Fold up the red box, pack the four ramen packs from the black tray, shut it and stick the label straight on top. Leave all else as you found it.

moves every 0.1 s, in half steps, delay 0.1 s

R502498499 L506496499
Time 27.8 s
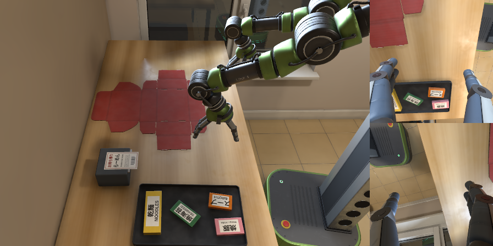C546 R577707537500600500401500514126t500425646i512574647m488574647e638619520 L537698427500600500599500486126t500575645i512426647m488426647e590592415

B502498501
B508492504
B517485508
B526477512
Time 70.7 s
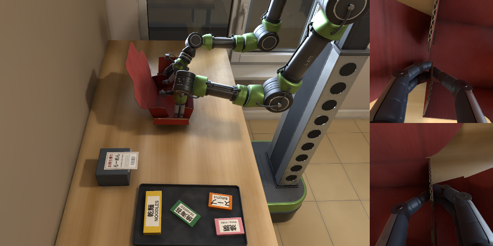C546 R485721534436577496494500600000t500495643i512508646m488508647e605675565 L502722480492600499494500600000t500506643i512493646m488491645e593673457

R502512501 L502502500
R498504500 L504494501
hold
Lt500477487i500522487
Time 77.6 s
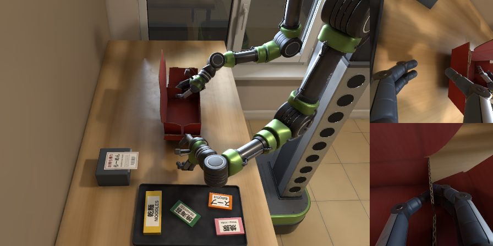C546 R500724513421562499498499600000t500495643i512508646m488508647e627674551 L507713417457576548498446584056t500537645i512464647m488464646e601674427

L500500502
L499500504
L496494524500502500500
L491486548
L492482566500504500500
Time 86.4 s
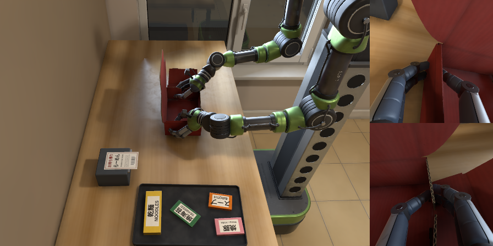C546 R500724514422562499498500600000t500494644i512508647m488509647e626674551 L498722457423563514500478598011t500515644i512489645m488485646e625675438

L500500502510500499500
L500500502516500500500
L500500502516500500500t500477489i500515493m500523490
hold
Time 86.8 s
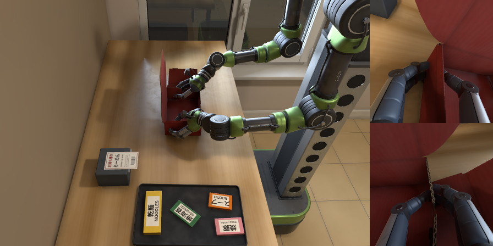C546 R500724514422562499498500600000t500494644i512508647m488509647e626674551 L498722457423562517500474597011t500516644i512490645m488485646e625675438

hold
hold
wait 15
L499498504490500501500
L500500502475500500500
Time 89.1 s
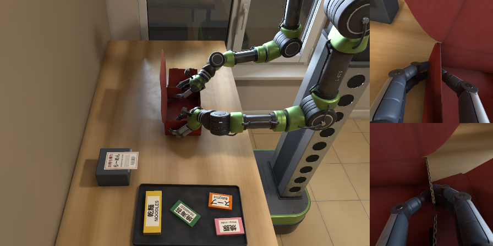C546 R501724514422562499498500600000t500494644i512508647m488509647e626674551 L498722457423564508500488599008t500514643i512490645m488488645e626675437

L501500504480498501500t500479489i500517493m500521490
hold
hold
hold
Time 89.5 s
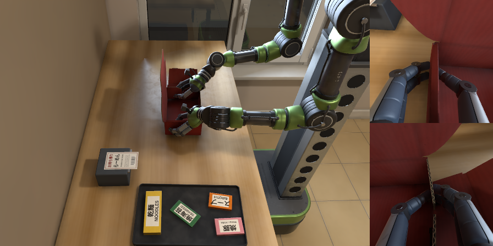C546 R501724514422562498498500600000t500494644i512508647m488509647e626674551 L498722457423564500501501600003t500511643i512491644m488491644e626675437

R504518501t500506498i500494498m500493498 L499504504502496501500t500482491i500515493m500517492
R504516501t500502499i500498499m500498499 L499506504504496501500t500485494i500512495m500514494
R504512501t500499500i500501500m500501500 L499508504504498501500t500488495i500510496m500513495
R504508501t500498500i500502500m500502500 L501510504t500490496i500509497m500511495
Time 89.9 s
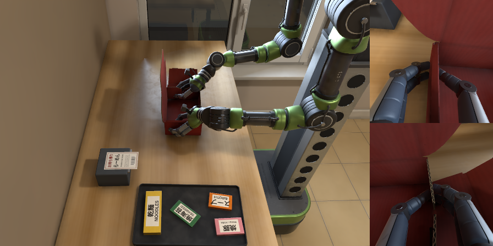C546 R501724514422562498498500600000t500493644i512509647m488509647e626674551 L498722457423564501501499600004t500512643i512491645m488491645e626675437

R504496501t500497500i500503500m500503500 L501510504t500491496i500508497m500511495
R504476501499500504500t500496500i500504500m500505500 Lt500492497i500507497m500510496
R502438500499500494500t500490501i500509500m500509500 L503508503i500506497m500509496
R500400500499500482500t500495501i500503500m500503500 L502510501i500505498m500508497
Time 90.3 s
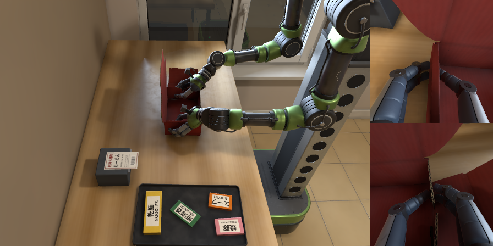C546 R501722514422563498498500600007t500489644i512512647m488513647e627674551 L498723457424564502501498600004t500512644i512491645m488491645e626675437

R499382504498500468500t500489501i500510500m500509500 L502512501t500493497
R503388514498502461500t500483501i500516500m500515500 L502516500498498500500
R511414528495502458500t500480500i500519499m500518499 L502520500496498501500t500493498
R519440541493502456500 L502524500494498501500m500507497
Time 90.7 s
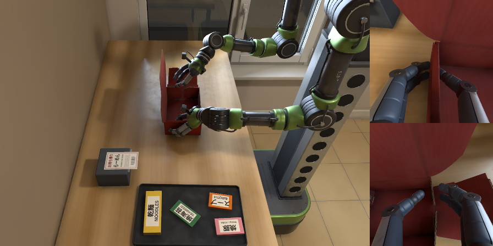C546 R502703515435576497498502600035t500474646i512526647m488526647e623675550 L498723457424564502501498600005t500513643i512491645m488491645e626675437

R520462561490500459500m500507500 L502528500492498502500t500491497m500506498
R518472578487500464500i500503500m500503500 L502532500492498502500
R509486601483500475500
R503498617482500486500 L501530498
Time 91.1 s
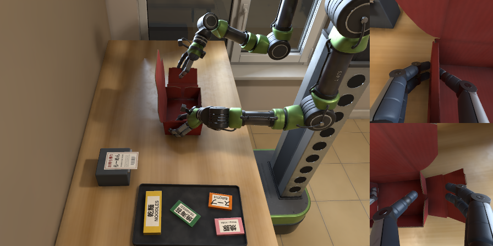C546 R506696526454588492499509600055t500463645i512536646m488535647e614675548 L498724457424565500501501600005t500513644i512491645m488492645e625675437

R499508628482500494500
R498510629483500498500
R497520618480500501500 L502522500500496506500
R496532600473500501500 L502518500501496506500
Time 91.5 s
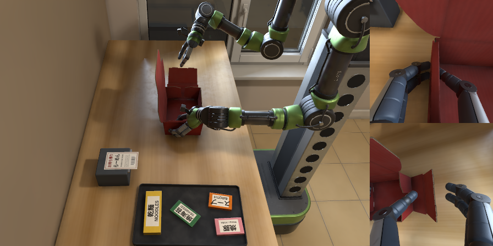C546 R506697547457588482499520598056t500463645i512536646m488536647e609675548 L498724457425566500501502600005t500513644i512491644m488492645e625675437

R497552561465500501500 L502516500
R498568523461500500500
R499580496456500499500 L502516500500498506500
R499578488459500500500
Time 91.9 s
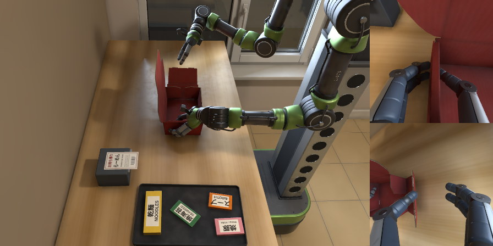C546 R506706557457582463499540591056t500463645i512536646m488536647e604675551 L498724457425566500500500600005t500513644i512491645m488492645e625675437

R499556490471500499500
hold
hold
hold
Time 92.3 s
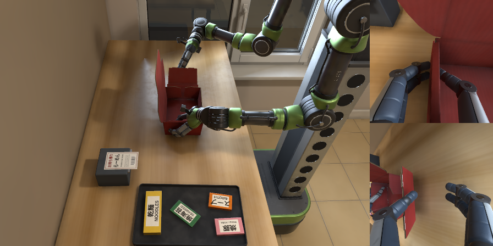C546 R505715555458575450499555584056t500463645i512536646m488536647e602675553 L498724457425566500500500600005t500513644i512491645m488491645e625675437

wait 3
R498502499
hold
hold
R500502498
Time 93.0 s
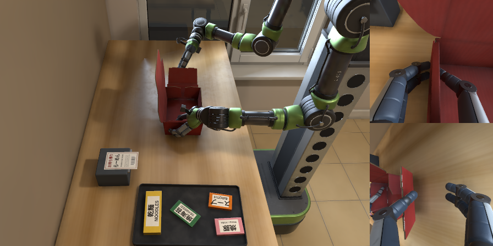C546 R505715555458576450499555584056t500463645i512536646m488536647e602675553 L498724457425566500500500600005t500513644i512491645m488491645e625675437

hold
hold
L500508500499498496500
L499502502499498488500
L499500502493498489500
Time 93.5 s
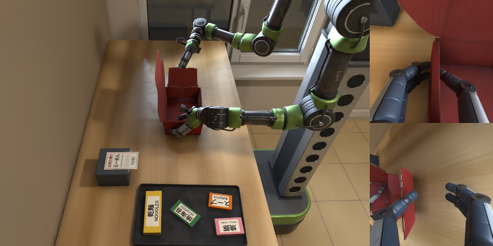C546 R505716555458576450499555584056t500463645i512536646m488536647e602675553 L498724457426567500500500600005t500513644i512491645m488491645e625675437

L501502504489498497500t500490496i500507498m500508497
R502498500 L503506503489500507500
L504510501495500514500
L504514499497502513500
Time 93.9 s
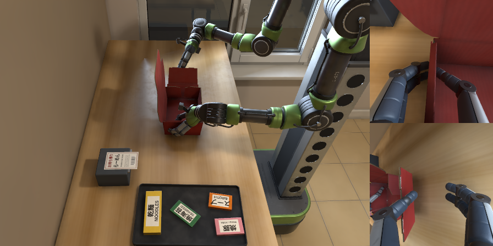C546 R505716555458576450499555584056t500463645i512536646m488536647e602675553 L497724458427569496500505600004t500512644i512490645m488491645e624675437

L506520499499500511500
L504526499
L504528499500500508500
L504530499
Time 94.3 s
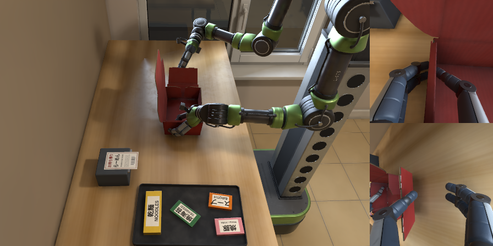C546 R505716555458576450499555584056t500463645i512536646m488536647e602675553 L497724458426567496499506600004t500512644i512490645m488491645e624675437

hold
hold
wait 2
L504522499500502508500t500483492i500513494m500513494
L504516499499502504500t500477487i500518491m500518491
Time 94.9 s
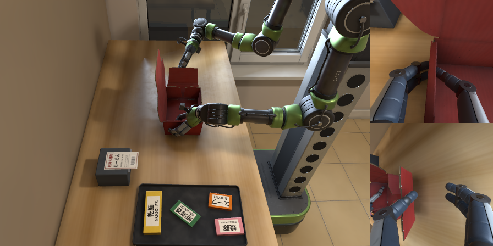C546 R505716555458576450499555584056t500463645i512536646m488536647e602675553 L497724458426567496499505600004t500512644i512490645m488491645e624675437

L504510499500502502500m500519491
L504506499502500501500t500477487i500519491
L504504499502500501500
hold
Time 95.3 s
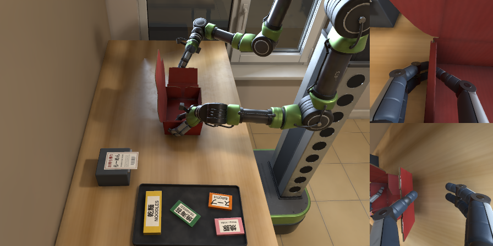C546 R505716555458576450499555584056t500463645i512536646m488536647e602675553 L497724458427568496500505600003t500511643i512491645m488491645e624675437

hold
hold
hold
L504510499500502506500
L504516499499502511500
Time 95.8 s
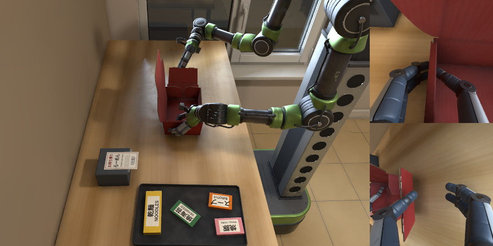C546 R505716555458576450499555584056t500463645i512536646m488536647e602675553 L497724458427568496499505600003t500511643i512491645m488491645e624675437

L506520499499502513500
L506524499499500513500
L506526499500500515500
hold
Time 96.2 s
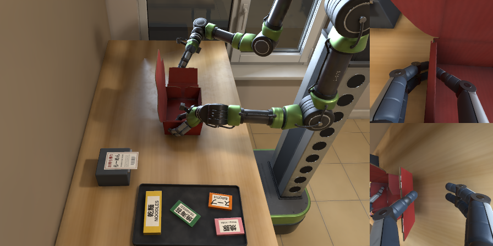C546 R505716555458576450499555584056t500463645i512536646m488536647e602675553 L497724458426567496499505600003t500511643i512491645m488492645e624675437

L506526500500502515500
hold
hold
L504518501500502508500
L504510501500502500500
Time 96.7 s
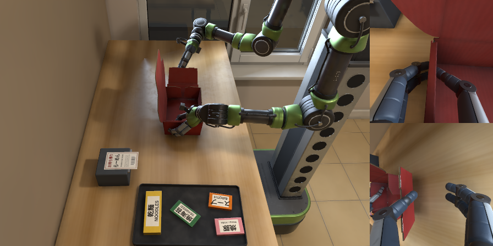C546 R505716555458576450499555584056t500463645i512536646m488536647e602675553 L497724458426567496499505600003t500511643i512491645m488492645e624675437

L504508501496502501500
L504510501493500506500
L504514501495500512500
L506518500498502515500
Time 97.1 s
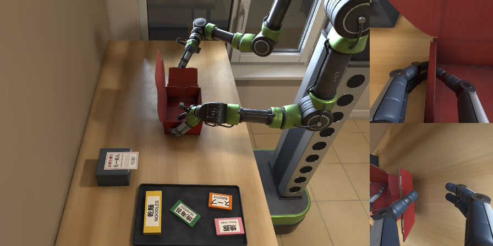C546 R505716555458576450499555584056t500463645i512536646m488536647e602675553 L497724458427568495500507600003t500511643i512491645m488492645e624675437

L506520499
hold
L506520499499500511500
hold
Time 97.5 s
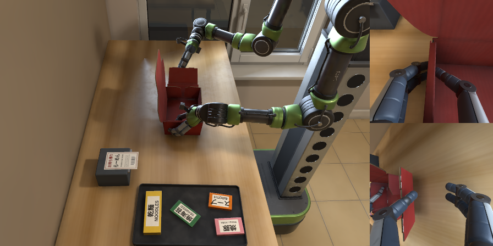C546 R505716555458576450499555584056t500463645i512536646m488536647e602675553 L497724458426567495500508600003t500511643i512491645m488492645e624675437

hold
L506524500499502513500t500479489i500517492m500517492
L506526500t500482491i500514494m500514494
L506530500t500485493i500512495m500512495
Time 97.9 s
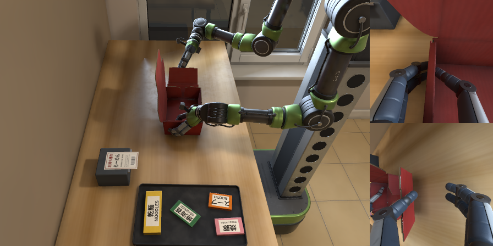C546 R505716555458576450499555584056t500463645i512536646m488536647e602675553 L497724458426567494500508600003t500511643i512491645m488492645e624675437

L506532500t500487494i500511496m500510496
L506534500t500488495i500510496m500509496
Lt500489495i500509496
L504536501t500489496i500508497m500508497
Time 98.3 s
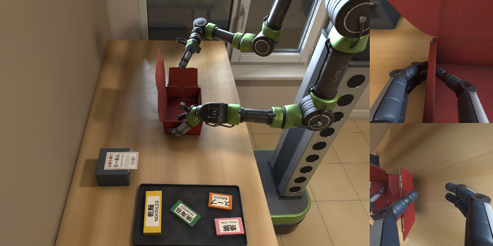C546 R505716555458576450499555584056t500463645i512536646m488536647e602675553 L497724458426567494500508600004t500512643i512490645m488492645e624675437

L504536501500502515500t500490496
Lm500507497
Li500507497
hold
